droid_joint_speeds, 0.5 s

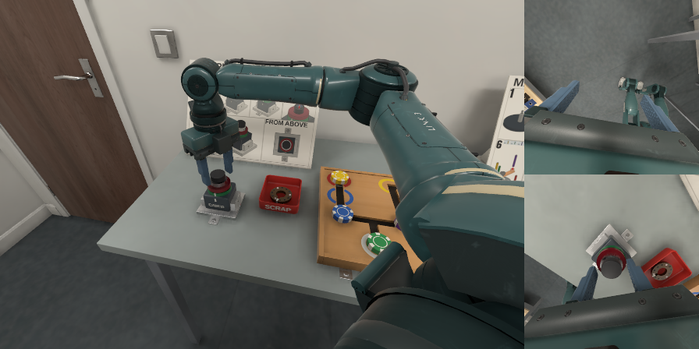R joints 99 45 -94 94 96 -92 40, 494 -227 953, 0 0 -100, 14 -99 0, 53. L joints -7 116 22 111 119 -93 29, 356 374 1073, 0 0 -100, 0 -100 0, 110. Torso joints 340. Base. Head -37 38. Camera 98 -52 1280, 62 -48 -62, -61 -79 0

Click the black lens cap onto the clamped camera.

[0.10, 0.01, 0.07, 0.00, 0.08, -0.13, 0.00, 0.51, 0.00, 0.00, 0.00, 0.00, 0.00, 0.00, 0.00, 0.00, 0.000, 0.000, 0.000, 0.000, 0.00, 0.00]
